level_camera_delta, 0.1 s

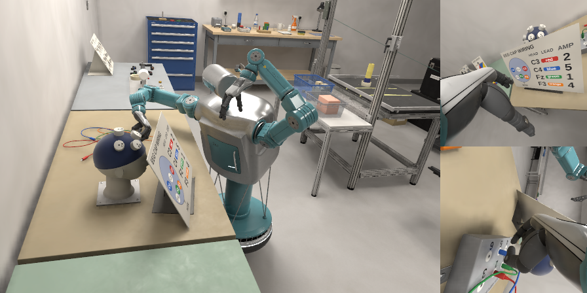R -336 713 1431, -36 66 -65, 87 0 -49, 3, tips 17 32 107, 18 55 110, 6 45 63. L 84 465 1241, 0 100 0, 63 0 77, 96, tips 15 12 123, 21 -106 124, 4 -106 125. Base. Camera 793, 4 45 89, 100 -8 0

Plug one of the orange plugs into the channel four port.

R508481513501500500514t499488499i498514498m500498507 L500501499500500500500 B500500500
